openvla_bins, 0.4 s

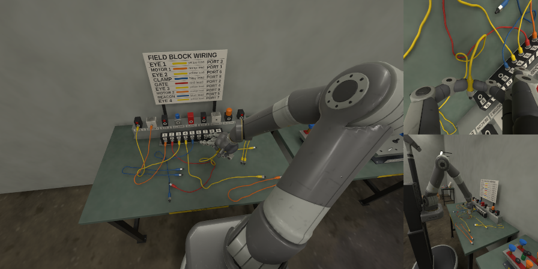R 91 92 878, -29 40 87, -73 -68 7, 7, tips 0 -17 157, 30 102 174, 0 13 159, -30 98 175. Base. Head -8 47. Camera 815, 0 -68 -73

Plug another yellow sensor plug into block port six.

73 119 165 136 42 66 0 128 128 128 128 128 128 128 128 128 128 128 128 128 128 128 128 128
